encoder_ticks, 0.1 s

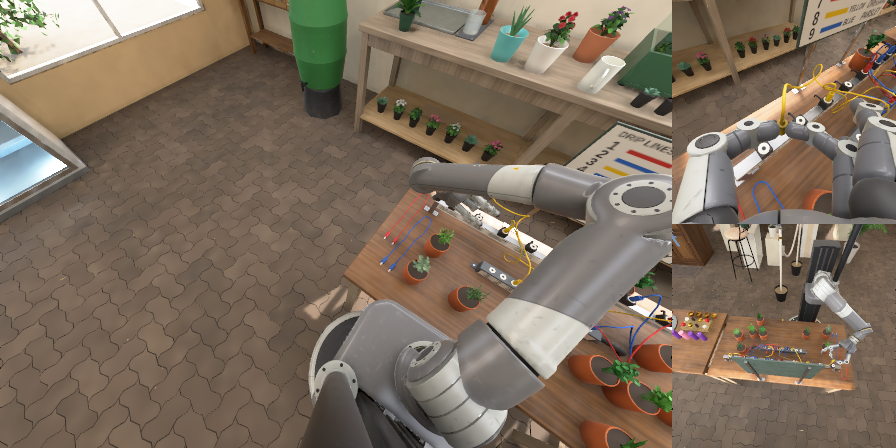R joints 19 60 60 111 105 -113 80, 669 69 200, 58 -60 -55, -69 -72 5, 6, tips 0 -18 159, 30 94 177, 0 12 161, -30 94 176. Torso joints 746. Base. Head 35 61. Camera -6 195 858, 40 28 -87, 57 -82 0
2259,2732,2732,3308,3248,757,2963,6,0,-18,159,30,94,177,0,12,161,-30,94,176,746,0,0,2048,2447,2740

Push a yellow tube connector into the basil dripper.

2217,2772,2712,3273,3227,752,2979,0,0,-2,148,30,93,177,0,-12,144,-30,94,177,747,0,0,2048,2447,2740
